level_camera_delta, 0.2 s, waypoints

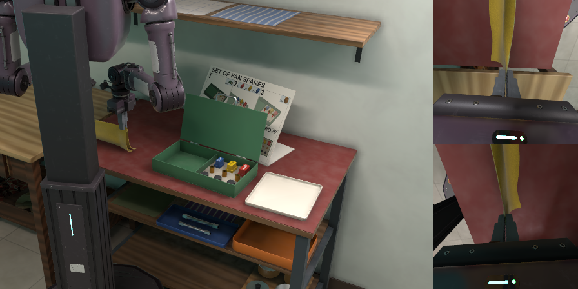R -332 809 1676, 0 100 0, 49 0 87, 2. L -533 809 1781, 0 100 1, -49 1 -87, 3. Base. Camera 1702, 1 46 89, 100 -3 0

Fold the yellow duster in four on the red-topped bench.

R484527476500500500498 L485528476500500500502 B500500500
